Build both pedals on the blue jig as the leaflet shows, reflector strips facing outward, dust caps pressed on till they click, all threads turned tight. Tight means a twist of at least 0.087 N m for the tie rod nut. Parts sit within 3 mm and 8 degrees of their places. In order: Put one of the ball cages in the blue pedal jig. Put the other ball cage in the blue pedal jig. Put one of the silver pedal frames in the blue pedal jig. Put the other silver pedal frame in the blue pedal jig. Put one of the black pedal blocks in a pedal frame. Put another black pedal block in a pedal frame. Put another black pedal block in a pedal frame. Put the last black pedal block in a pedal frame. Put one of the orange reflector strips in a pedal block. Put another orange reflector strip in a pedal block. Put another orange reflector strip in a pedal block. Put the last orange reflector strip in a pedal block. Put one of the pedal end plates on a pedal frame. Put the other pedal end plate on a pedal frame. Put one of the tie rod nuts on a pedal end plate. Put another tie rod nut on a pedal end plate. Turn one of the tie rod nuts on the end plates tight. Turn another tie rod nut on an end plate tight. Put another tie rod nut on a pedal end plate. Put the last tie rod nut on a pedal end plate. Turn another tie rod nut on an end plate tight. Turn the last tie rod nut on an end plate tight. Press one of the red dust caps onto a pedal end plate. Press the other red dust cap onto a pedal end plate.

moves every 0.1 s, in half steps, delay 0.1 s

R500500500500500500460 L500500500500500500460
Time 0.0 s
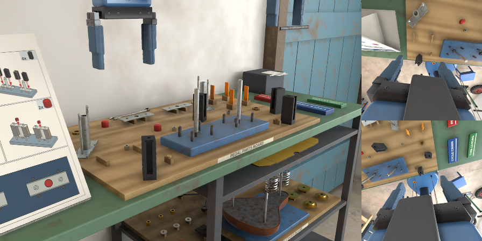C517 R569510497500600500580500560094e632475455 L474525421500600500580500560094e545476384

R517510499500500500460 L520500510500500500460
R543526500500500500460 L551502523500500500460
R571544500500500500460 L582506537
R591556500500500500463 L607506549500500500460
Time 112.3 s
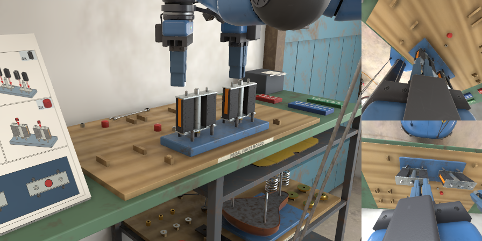C517 R534538465500600500446500416009e607493438 L499538442500600500516500599009e534493372

R486508511 L509508499
R495508503 L503510501
R500508500 L500510500
R502508499 L499508498
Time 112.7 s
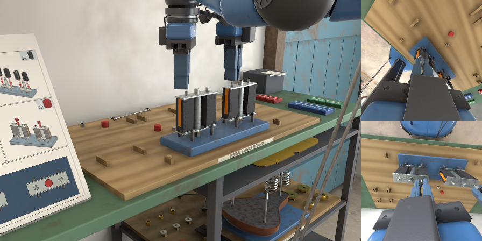C517 R531540467500600500446500416009e605493439 L501540442500600500515500599009e535494371

R502512499 L499510498
R502516499 L500514500
R500510500 L500510500
hold
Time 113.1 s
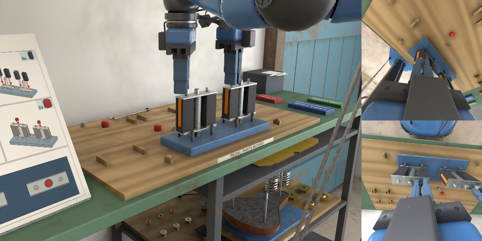C517 R531543467500600500446500416010e605493439 L501543442500600500515500599009e535494370

hold
R500502500499544503500 L502502503500548500500
R500502500501590502500 L504502509500596500500
R500502500500606500500 L507502510500614500500
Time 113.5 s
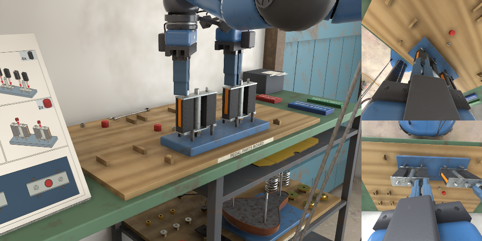C517 R531543467500600500435500424010e606493438 L501543442500600500529500596009e535494370

R500502500500608500500 L507502507500616500500
R501502502500608500500 L509502506500616500500
R500502500500608500500 L510500505500614500500
R500502500500608500500 L511500502500616500500
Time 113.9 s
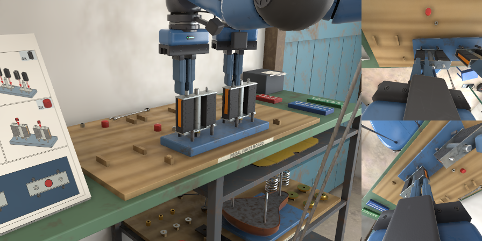C517 R531543467500600500400500494009e606493438 L502543444500600500592500540009e535494371

R500502500500608500500 L512502500500616500500
R501500502498608501500 L511500498500614500500
R501500502498608501500 L513502494499618498500
R502500499500608500500 L511500495500622500500
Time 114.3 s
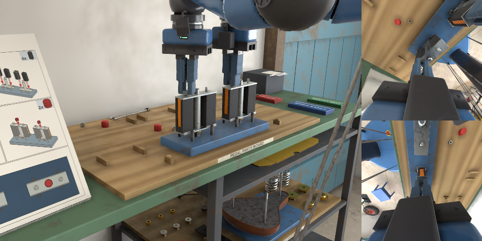C517 R531543467500600500435500576009e606493438 L504543444500600500585500447010e535494370

R502502499500606500500 L509500492500616500500
R500502500500606500500 L506502491502614499500
R500500500500606500500 L503500491502614499500
R500500500498608501500 L502500489499614498500
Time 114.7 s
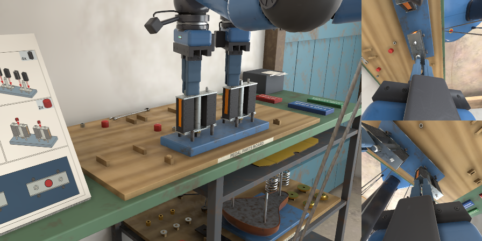C517 R531543467500600500500500600009e606493438 L506543442499600500523500403009e536494369

R503500501498608501500 L503500491500616500500
R503500501498606501500 L499500491500616500500
R500500500500598500510 L496500493500606500510
R500500500500562500508 L497500495499566498508
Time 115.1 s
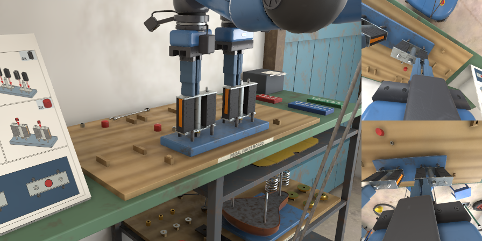C517 R531543467499600500579501562009e606493438 L505543440500600500432500426009e537494367

R500500500500514500500 L499500498499516498500
R500500500500454500500 L502500503500454500500
R500500500500406500500 L504500507500406500500
R500500500500386500500 L501500509500386500500
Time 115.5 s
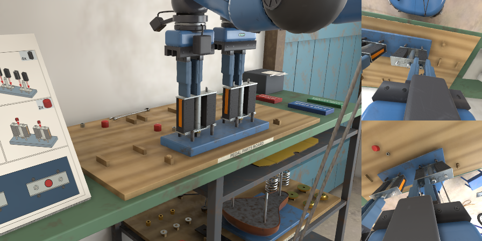C517 R531543467500600500580500560017e606493438 L505543440500600500430500429017e537494367

R500500500500382500500 L499500510500382500500
R500500500500382500500 L498498508500382500500
R500500500500382500500 L495498508500382500500
R500500500500382500500 L489498512501380502500
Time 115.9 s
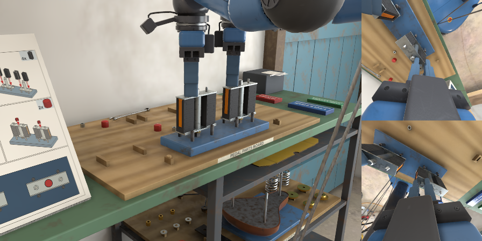C517 R531543467499600500505500600017e606493438 L506543441501600499510499400015e536494368

R498500501500382500500 L493500507500380500500
R500500500502382499500 L495500503500382500500
R500500500502382499500 L496500498500382500500
R502498499500384500500 L497500495500382500500
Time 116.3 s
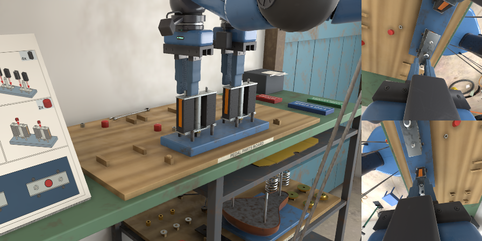C517 R531543467500600500425500566017e606493438 L504543443500600500584500446017e536494370

R502498499500382500500 L497500495500382500500
R500500500500382500500 L499500496500382500500
R500500500500390500489 L501500497500392500489
R500500500500432500500 L500498500500432500500
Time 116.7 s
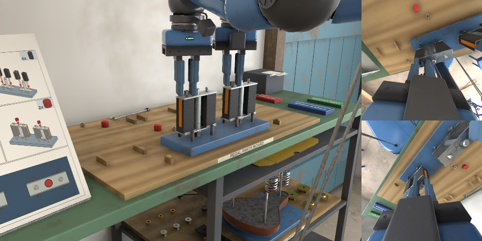C517 R531543467500600500404500473017e605493438 L503543442500600500591500542017e536494369

R500500500500484500500 L500498500500484500500
R500500500500546500500 L502500499500546500500
R500500500500594500500 L502500499500594500500
R500500500501614502500 L500500500500614500500
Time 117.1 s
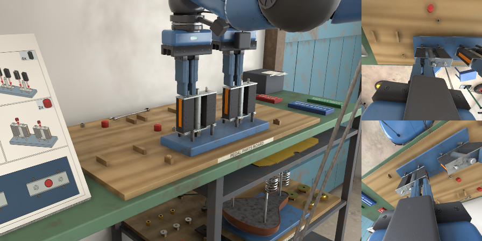C517 R531543467500600500402500478010e605493439 L503543442500600500593500537010e536494369

R500500500500618500500 L500500500500618500500
R500500500500618500500 L500500500500618500500
R500500500500618500500 L500500500500618500500
R500500500500618500500 L500500500500618500500
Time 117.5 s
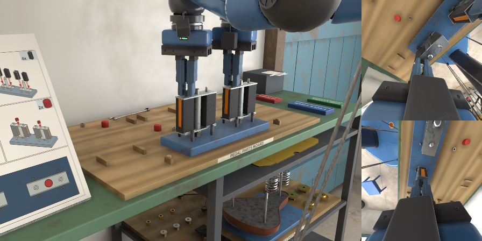C517 R531543467500600500415500553010e605493438 L503543442500600500592500461010e536494369

R500500500500618500500 L499498498500618500500
R500500500500618500500 L499498498500618500500
R500498500500618500500 L500500500501618502500
R500498500500618500500 L500500500501618502500
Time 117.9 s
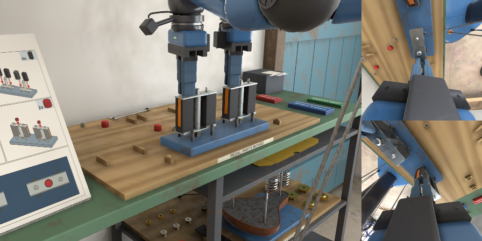C517 R531543467500600500500500600010e605493438 L504543442501600500515500401010e536494369

R500500500500618500500 L500500500500618500500
R500500500500618500500 L500500500500618500500
R500498500500610500510 L500500500500610500510
R500498500500568500508 L500498500500568500508
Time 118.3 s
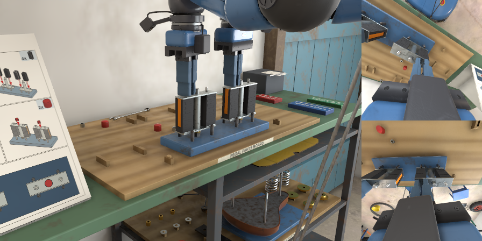C517 R531543467500600500571500571010e605493438 L503543441500600500441500419010e536494369

R500498500500516500500 L500500500502516499500
R500500500500454500500 L498500501503454501500
R499500498500406500500 L500500500500406500500
R499500498500386500500 L500498500500386500500
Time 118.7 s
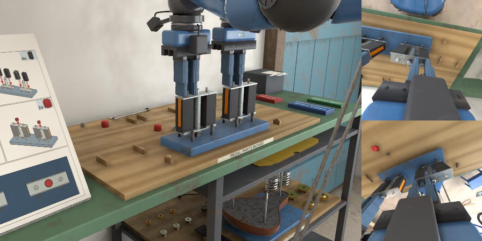C517 R531543467500600500580500559020e605493438 L503543442500600500430500429018e536494369

R500500500500382500500 L500498500500382500500
R503500501500382500500 L500500500500382500500
R502500499500382500500 L500500500500382500500
R500500500500382500500 L502500499500382500500
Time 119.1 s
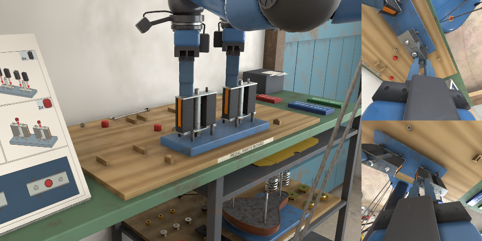C517 R531543467500600500505500600018e606493438 L503543442500600500510500401018e536494369

R500498500500382500500 L502500499500382500500
R500498500500382500500 L500500500500382500500
R500500500500382500500 L500500500499382498500
R500500500500382500500 L500500500499382498500
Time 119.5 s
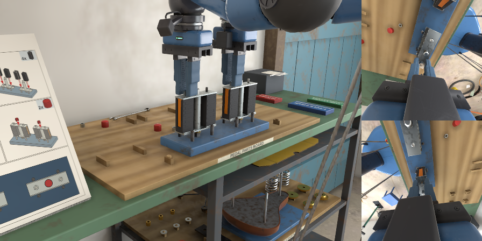C517 R531543467500600500425500566018e606493438 L503543441500600500584500446018e536494369

R500500500500382500500 L500498500500382500500
R500500500500382500500 L500498500500382500500
R500500500501392502489 L500500500500392500489
R500498500501432502500 L500500500500432500500
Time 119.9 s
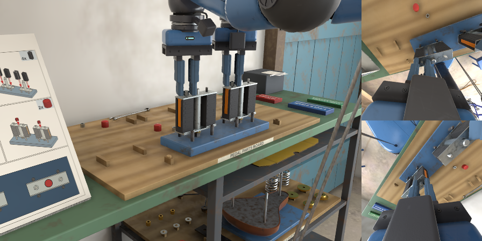C517 R531543467500600500402500482018e605493439 L503543442500600500595500533018e536494369

R502498499500476500500 L500500500500476500500
L500500500500496500500
R500500500500500500500
hold
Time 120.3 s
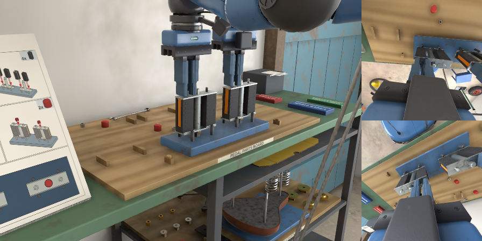C517 R531543467500600500411500454010e606493438 L503543442500600500580500560010e536494369

hold
hold
hold
R500500500500550500500 L500498500500550500500
R500500500500600500500 L500498500500600500500
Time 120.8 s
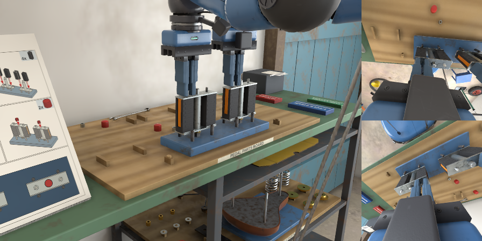C517 R531543467500600500409500458010e606493438 L503543442500600500583500555010e536494369

R500500500500616500500 L500498500500616500500
R500500500500616500500 L502498499500618500500
R500500500500618500500 L502498499500618500500
R500500500500618500500 L500498500500618500500
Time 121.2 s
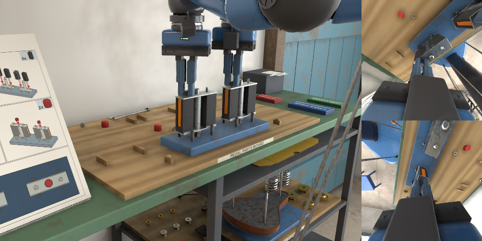C517 R531543467500600500410500543010e606493438 L503543441500600500596500471010e536494369

R500500500500618500500 L500498500500618500500
R500500500500618500500 L500498500500618500500
R500500500500618500500 L500498500500618500500
R500500500500618500500 L500498500500618500500
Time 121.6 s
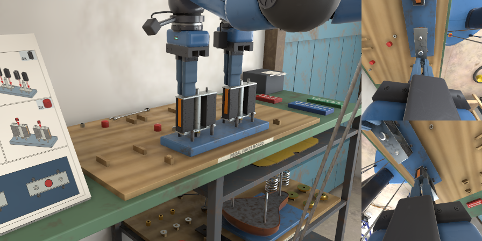C517 R531543467500600500489500599010e605493438 L503543442500600500526500403009e536494369

R500500500500618500500 L500498500500618500500
R500500500500618500500 L500498500500618500500
R500500500501618502500 L500498500502618499500
R500500500501610502510 L500498500502610499508
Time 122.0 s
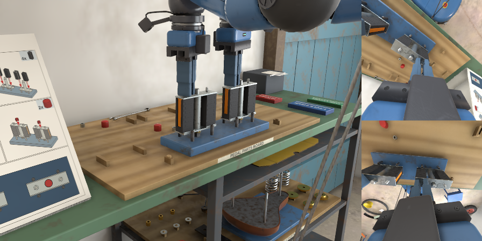C517 R531543467500600500563500578010e605493439 L503543442500600500450500413010e536494369

R500500500500568500508 L500498500500568500500
R500500500500516500500 L500498500500516500500
R500500500500454500500 L500498500500454500500
R502498499500406500500 L502498499500406500500
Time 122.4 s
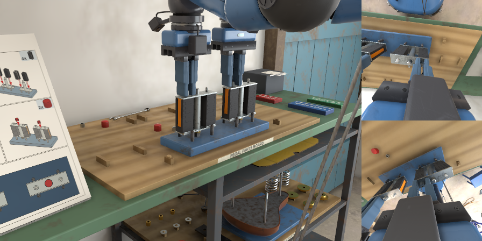C517 R531543467500600500585500552018e605493439 L503543442500600500424500435016e536494369

R502498499500386500500 L502500499500386500500
R500500500500382500500 L502500499500382500500
R500500500500382500500 L500500500500382500500
R500500500500382500500 L500500500500382500500
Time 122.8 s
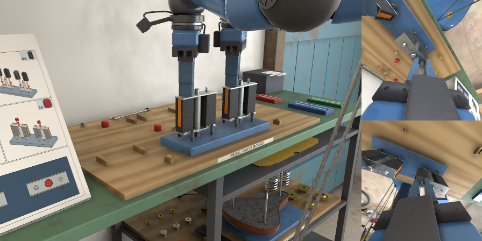C517 R531543467500600500516500599018e605493438 L503543441500600500499500400018e536494369

R500500500500382500500 L500500500500382500500
R500500500500382500500 L500500500500382500500
R500498500500382500500 L500498500500382500500
R500498500500382500500 L500498500500382500500
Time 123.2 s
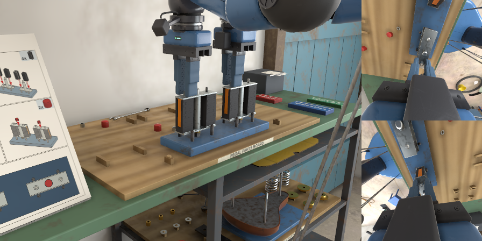C517 R531543467500600500433500574018e605493438 L503543442500600500578500437018e536494369

R500500500500382500500 L500500500500382500500
R500500500500382500500 L500500500500382500500
R500500500500382500500 L500500500500382500500
R500498500500390500489 L500500500500390500489
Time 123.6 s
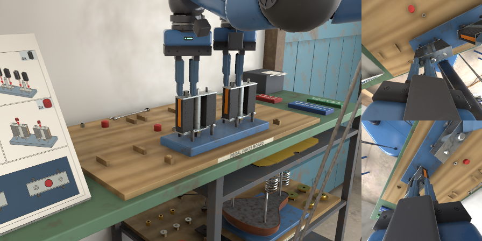C517 R531543467500600500400500494018e605493438 L503543442500600500598500522018e536494369

R500498500500432500500 L500500500500432500500
R500500500500484500500 L500498500500484500500
R502500499500546500500 L502498499500546500500
R502500499500594500500 L502500499500594500500
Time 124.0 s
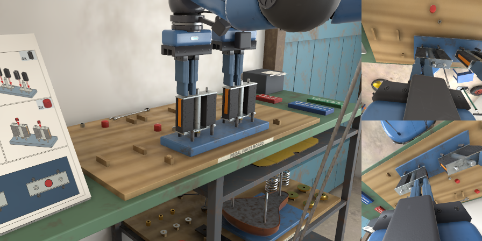C517 R531543467500600500408500461010e605493439 L503543442500600500585500553010e536494369

R500500500500614500500 L500500500499614498500
R500500500500618500500 L500500500499618498500
R500500500500618500500 L500500500500618500500
R499500498500618500500 L502500499500618500500
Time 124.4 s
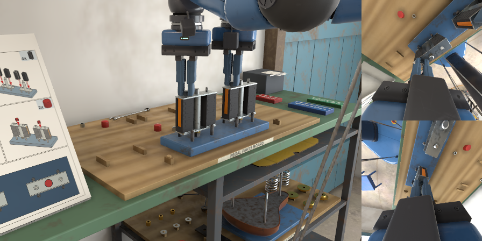C517 R531543467500600500410500544010e605493438 L503543442500600500596500471010e536494369

R499500498500618500500 L502498499500618500500
R500500500500618500500 L500498500500618500500
R500500500500618500500 L500500500500618500500
R500500500500618500500 L500500500500618500500
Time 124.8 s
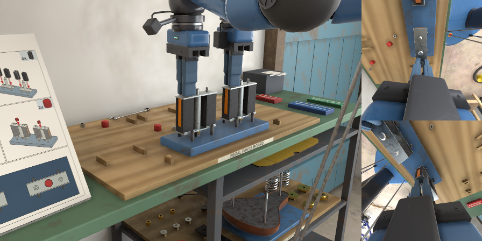C517 R531543467500600500478500598010e605493438 L503543442500600500537500407010e536494369

R500500500500618500500 L500498500502618499500
R500500500500618500500 L500498500502618499500
R500500500501618502500 L500498500500618500500
R500500500501610502508 L500498500500610500510
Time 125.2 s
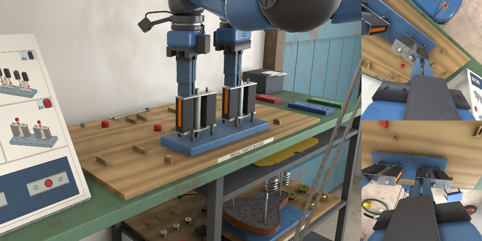C517 R531543467500600500562500578010e605493438 L503543441500600500451500413010e536494369

R500500500500568500500 L501498502500568500508
R500500500500516500500 L500498500500516500500
R500498500500454500500 L500498500500454500500
R500498500500406500500 L500498500500406500500
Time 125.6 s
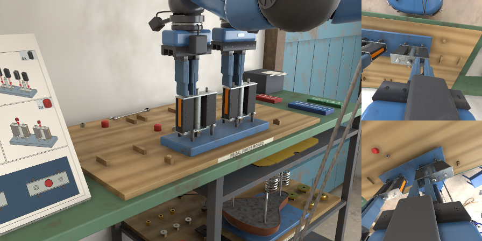C517 R531543467500600500585500552018e605493438 L503543442500600500424500435017e536494369

R500500500500386500500 L500500500500386500500
R500500500500382500500 L502500499500382500500
R502500499500382500500 L502500499500382500500
R500500500500382500500 L500500500500382500500
